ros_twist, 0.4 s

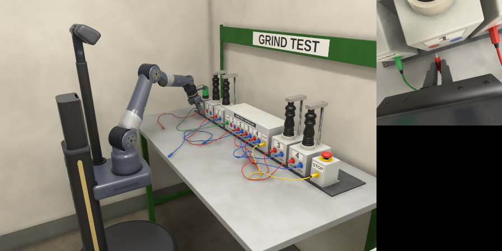R 632 256 911, 39 0 -92, -1 -100 0, 11. Base. Camera -246 -1477 1581, 38 85 -37, 90 -43 -5

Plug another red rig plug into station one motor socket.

twist: {linear: {x: 0.051, y: 0.001, z: 0.000}, angular: {x: -0.01, y: 0.07, z: 0.00}}
gripper: {position: 0.000}
cmd_vel: {linear: {x: 0.000, y: 0.000}, angular: {z: 0.000}}
